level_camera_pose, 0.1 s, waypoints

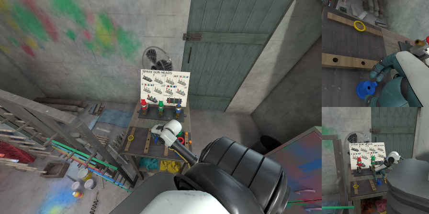R -27 684 376, 0 100 0, -80 0 60, 33, tips 15 23 124, 24 70 125, 6 71 126, -10 40 66, -21 39 60. Base. Head -40 45. Camera 1538, 0 71 70, 100 0 0
R493671344500600500420500560033t500500500i500500500m500500500r500500500l500500500 B500500500 E500500

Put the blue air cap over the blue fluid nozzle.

R493673344501600500420501560033l501500499 E503500
